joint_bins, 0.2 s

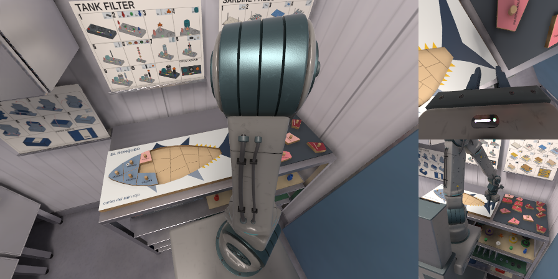R joints -34 11 -63 138 17 37 -14, 349 -134 77, 2 0 -100, -47 -88 -1, 33. Torso joints 532. Base. Head -17 49. Camera -2 128 641, 63 -19 -75, -29 -96 0

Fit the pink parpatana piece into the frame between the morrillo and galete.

167 138 139 118 136 134 78 77 128 128 128 128 128 128
